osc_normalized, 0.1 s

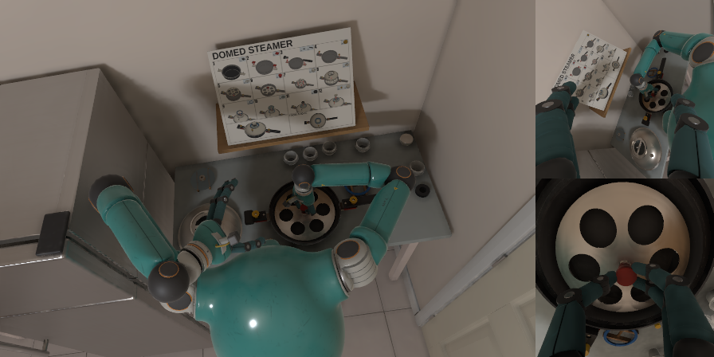R 351 -143 928, 3 2 -100, 87 49 4, 18, tips 0 -18 144, 12 17 146, -12 17 146. L 103 10 1434, 70 -55 -45, -67 -29 -68, 126, tips 0 75 145, 12 -74 147, -12 -74 147. Base. Camera -279 -93 2178, 53 5 -85, -11 -99 -12

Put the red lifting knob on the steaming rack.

[0.001, -0.002, -0.015, 0.000, 0.000, 0.000, 0.95, 0.000, 0.000, 0.000, 0.000, 0.000, 0.000, 0.000, 0.000, -0.007, 0.000, 0.000, 0.000, 0.000, 0.000, 0.000, -1.00, 0.000, 0.000, 0.000, 0.000, 0.000, 0.000, 0.000, 0.000, 0.000, 0.000, 0.000, 0.000]
